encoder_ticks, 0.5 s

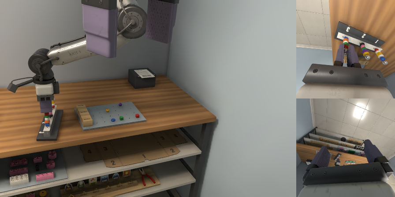R joints 76 21 -70 72 -107 99 -133, 632 -125 528, 0 0 -100, 0 -100 0, 94. L joints 39 16 -143 109 13 -69 -164, 43 111 116, 0 0 -100, -86 51 0, 13. Torso joints 654. Base. Camera 855 -385 610, -54 73 -43, 78 62 8
2915,2289,1247,2869,832,3180,540,94,2495,2225,422,3287,2200,1261,186,13,654,0,0,2048

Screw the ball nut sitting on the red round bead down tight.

2915,2289,1247,2869,832,3180,540,94,2490,2231,430,3287,2198,1259,199,28,654,0,0,2048
